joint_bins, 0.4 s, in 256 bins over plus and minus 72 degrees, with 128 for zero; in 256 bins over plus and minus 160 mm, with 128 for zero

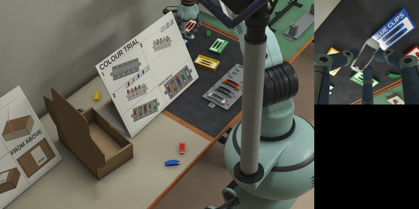R joints 30 45 78 5 51 38, 508 -301 902, 0 0 -100, 33 -94 0, 27, tips 0 -23 147, 16 13 145, -16 12 145. Torso joints 289. Base. Camera -415 1060 2131, 44 -55 -71, -78 -62 0

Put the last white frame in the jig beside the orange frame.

140 111 168 132 106 140 22 128 128 128 128 128 128 128 128 128 128 128 128 128
